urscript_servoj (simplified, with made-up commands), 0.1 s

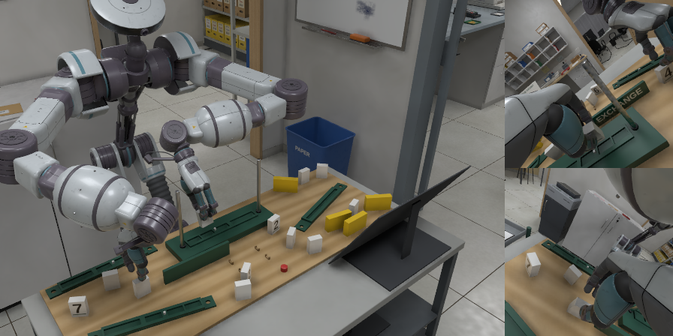R joints 115 42 -98 74 112 -113 -147, 724 -333 103, 0 0 -100, -100 -1 0, 26, tips 22 35 153, 30 81 154, 6 82 154. L joints 110 24 -95 124 34 -99 95, 631 -69 125, 20 8 -98, -98 2 -20, 14, tips 22 -40 153, 29 -75 155, 5 -75 154. Torso joints 454. Base. Camera 1683 -665 988, -69 52 -51, 60 80 0
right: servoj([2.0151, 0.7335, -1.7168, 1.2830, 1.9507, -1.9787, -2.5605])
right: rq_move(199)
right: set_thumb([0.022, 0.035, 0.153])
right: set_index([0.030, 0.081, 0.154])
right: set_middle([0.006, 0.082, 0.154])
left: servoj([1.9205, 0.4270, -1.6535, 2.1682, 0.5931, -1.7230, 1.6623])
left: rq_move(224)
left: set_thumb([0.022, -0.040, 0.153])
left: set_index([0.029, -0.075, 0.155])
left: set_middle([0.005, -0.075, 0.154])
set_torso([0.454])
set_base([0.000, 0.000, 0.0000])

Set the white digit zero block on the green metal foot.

right: servoj([2.0167, 0.7346, -1.7160, 1.2857, 1.9513, -1.9785, -2.5585])
right: rq_move(198)
right: set_thumb([0.021, 0.035, 0.153])
right: set_middle([0.006, 0.083, 0.154])
left: servoj([1.9000, 0.4015, -1.6887, 2.1588, 0.5419, -1.7658, 1.7025])
left: rq_move(254)
left: set_thumb([0.024, -0.062, 0.146])
left: set_index([0.030, -0.060, 0.150])
left: set_middle([0.006, -0.068, 0.152])
set_base([0.000, 0.000, 0.0005])
